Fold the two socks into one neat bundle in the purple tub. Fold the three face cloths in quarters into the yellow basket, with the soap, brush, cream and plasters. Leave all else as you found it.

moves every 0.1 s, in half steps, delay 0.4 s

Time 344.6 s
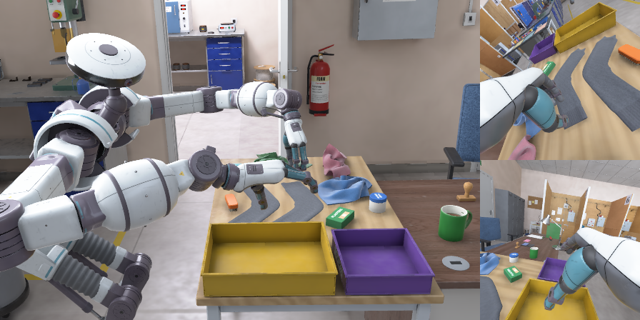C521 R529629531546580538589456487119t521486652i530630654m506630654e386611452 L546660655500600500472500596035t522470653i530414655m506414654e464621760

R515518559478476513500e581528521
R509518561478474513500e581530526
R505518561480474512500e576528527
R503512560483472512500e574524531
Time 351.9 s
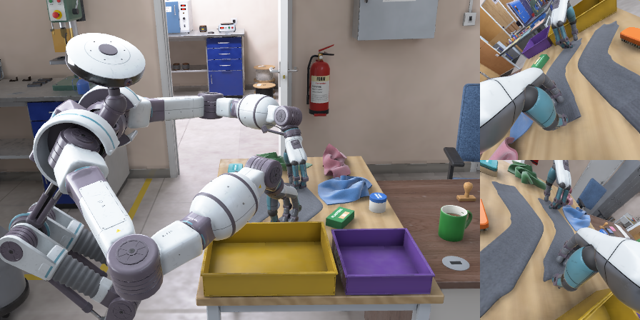C521 R529676578501600501566499575028t522533653i530582655m506581654e438645474 L547676652500600500472500596028t521466654i530418655m506417654e465628758

R502510501t500504500i500495500m500495500 L502508496t500497500i500505500m500505500
R501508503t500504500i500495500m500495500 L502508496i500505500m500505500
R503508504t500504500i500495500m500495500 L502508496t500497500i500506500m500505500
Rt500504500i500495500m500495500 L504508497t500496500i500506500m500505500
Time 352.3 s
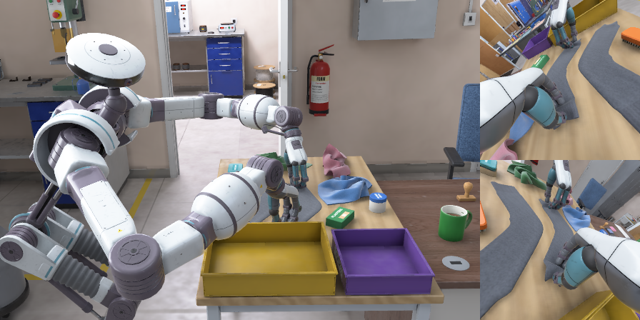C521 R530676578500600501566499575018t522537653i530576655m506576654e439645475 L547676651500600500472500596018t521461653i530423655m506423654e465628758

R504508502t499504500i500495500m500495500 L504510497i500506499m500505500
R504508502t499505500i500495500m500495500 L502508496t500496500i500507499m500505500
R503508504t500505500i500495500m500495500 L502508496t500496500i500506500m500505500
Rt500505500i500495500m500495500 L502508496t501495500i500505500m500505500
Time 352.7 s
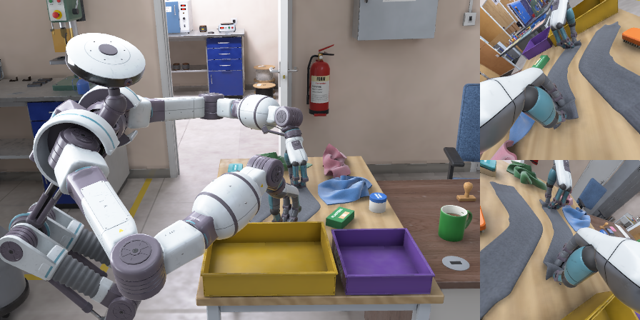C521 R530676579500600500566499575008t522542653i530570655m506570654e440645475 L547676650500600499472501596009t521458653i530429655m506429654e465628757

Rt500506500i500494499m500495500 Lt501495500i500505499m500505500
R502510501t500507499m500495500 Lt501498500i500503499m500502500
R502508501t501509498i500494498m500497499 Lt501488496i500509497m500504498
Rt502521493i499486495m501493497 Lt503477492i499516494m500507496
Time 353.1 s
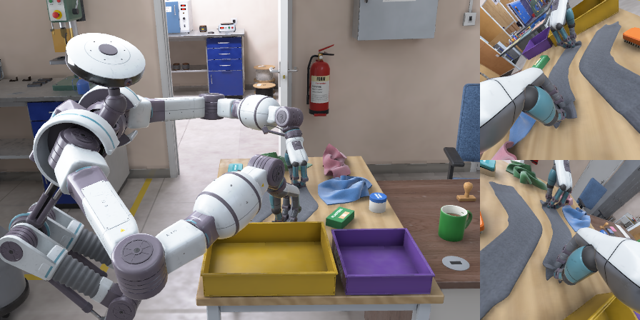C521 R531676579500600500566500575000t521545654i530565655m506565655e440645476 L547676650500600500472500596000t521456653i530436655m506435655e466628757

Rt503531488i498480492m501490495 Lt504470488i499521491m501509495
Rt504533486i498478490m501489494
Lt504470488i499521491m501508496
Rt504529488i495489495
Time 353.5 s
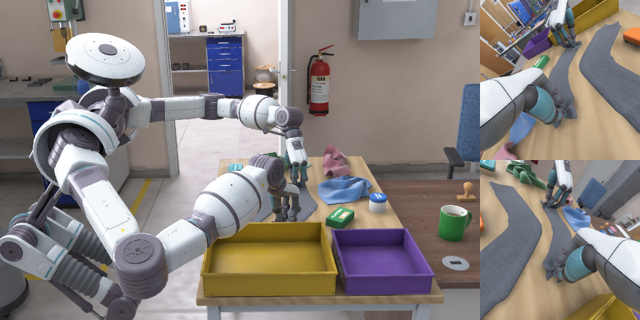C521 R531676580500600500566500575000t521545655i530563655m506563655e441645476 L547676650500600500472500596000t521454653i530437655m506438654e466628757

Ri497487494
hold
hold
Ri497485493
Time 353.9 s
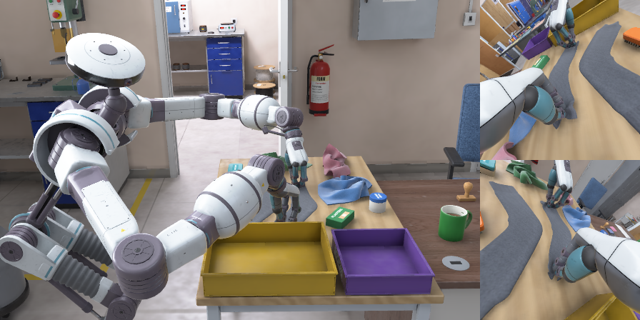C521 R531676580500600500566500575000t520550653i533556653m505563654e441645476 L547676650500600500472500596000t520454653i531439654m506439654e466628757

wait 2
R500500500 L501502498
R499492502 L499494497
R501482503 L498482495
R498472504 L497472496500498500500
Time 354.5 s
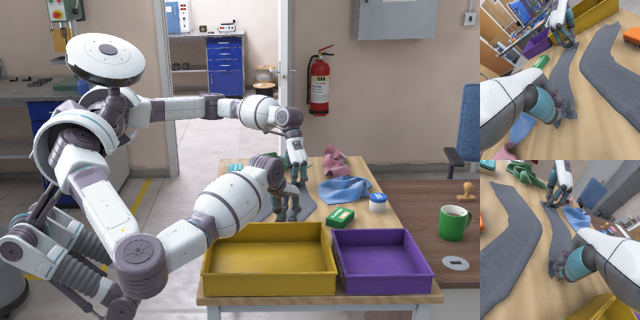C521 R531676580500600500566500575000t520550653i532557653m505563654e441645476 L547676650500600500472500596000t520453653i532440654m506439654e466628757

R495466504 L495466497
R493466505 L492466498
R490468506500498500500 L487466498
R487470504 L484470501500498500500
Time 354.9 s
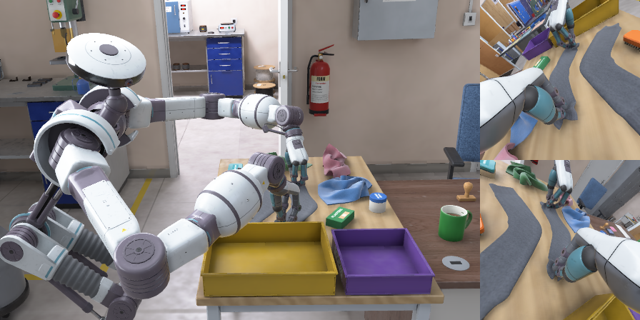C521 R531672580500600500566500575000t519550653i532557653m505563655e441644476 L547672649500600500471500596000t520453653i532440654m506439654e466627757

R482470504 L479472501
R477472506499498502500 L474472502e492480512
R474474507 L470472502499498502500
R470476505500498500500 L468474506
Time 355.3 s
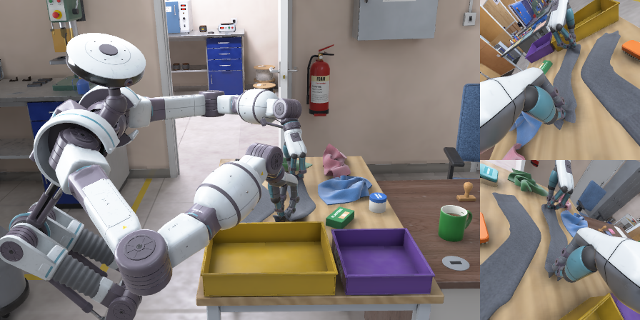C521 R529666581500600500565500576000t519550653i532557653m505563655e442642476 L545666649500600500470500596000t520453653i532440654m506439654e466624758

R466476505 L463478506
R464478504502498501500 L459480506502498501500
R464482504 L460482504
R467486503499498502500e488486487 L463486506500498500500
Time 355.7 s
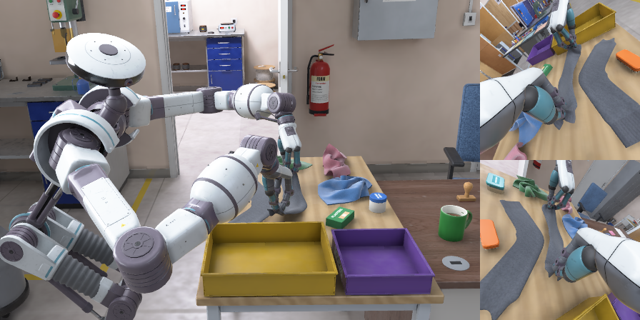C521 R523660582500600500564500577000t519550653i532557653m505563655e442640475 L538660650500600500469500595000t520453653i532440654m506439654e463621761

R473492504 L470490505
R480494503 L478494504
R487498503 L487498503
hold
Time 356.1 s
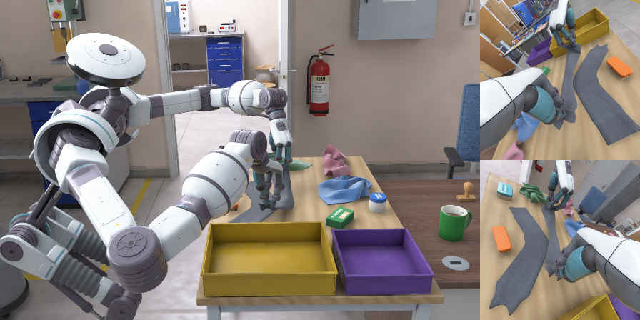C521 R516657583500600500563500577000t519550653i532557653m505563655e439638473 L531657651500600500468500595000t520453653i532440654m506439654e459620765

hold
hold
hold
hold
